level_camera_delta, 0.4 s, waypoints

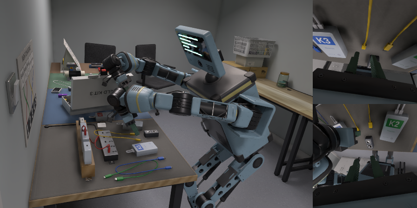R -89 436 1207, 57 78 -26, -19 43 88, 30. L -47 576 1110, 49 87 11, -22 0 97, 30. Base. Camera 630, 3 35 93, 100 -9 0

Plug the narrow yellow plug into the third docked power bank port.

R500500500 L508542496501499500500 B500500500
